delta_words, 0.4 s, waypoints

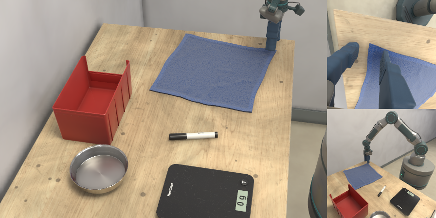R 310 928 1274, -3 99 -11, -36 -11 -93, 50. Camera 1867, -3 68 73, 100 5 0

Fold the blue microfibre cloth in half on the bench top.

R right 2 down 33 near 5 ccw 3
